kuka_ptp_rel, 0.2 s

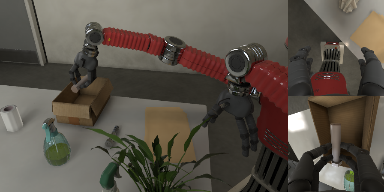R joints 138 48 -113 32 -87 84 30, 691 -674 158, 29 -24 -93, -59 72 -37, 17, tips 18 -16 146, 18 17 146, -18 16 146, -18 -15 146. L joints 130 5 -74 87 -69 108 -1, 467 -64 185, 0 0 -100, 0 -100 0, 126, tips 18 74 147, 18 -74 147, -18 -74 147, -18 74 147. Torso joints 162. Camera 962 232 642, -47 -71 -53, -83 56 -1

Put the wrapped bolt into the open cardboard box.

R: PTP_REL {A1 -2.33, A2 1.50, A3 0.27, A4 2.03, A5 0.04, A6 -2.55, A7 1.12}
R: GRIP(2.2)
